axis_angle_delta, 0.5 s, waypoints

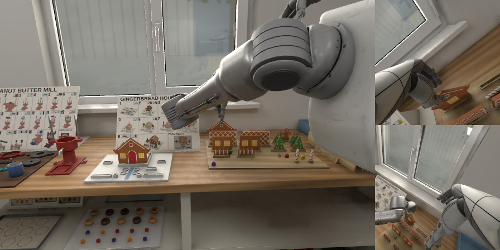R 539 -55 1395, 17 28 -94, 98 4 19, 104, tips 9 -10 133, 25 112 135, 7 113 135, -11 113 131. L 767 127 1005, 5 -1 -100, -98 21 -6, 27, tips 15 -29 135, 26 -73 135, 7 -72 135, -11 -44 72. Base. Camera -309 477 1281, 95 -15 -27, -16 -99 -2

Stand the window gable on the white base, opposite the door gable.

right position: 0.0 0.0 0.0
left position: 0.2 0.0 -3.0; gripper: 0.9; thumb: 0.2 -1.0 0.0; index: 0.0 0.9 0.0; middle: 0.0 0.9 0.0; ring: 0.0 0.0 -0.1
base: 0.0 0.0 0.0
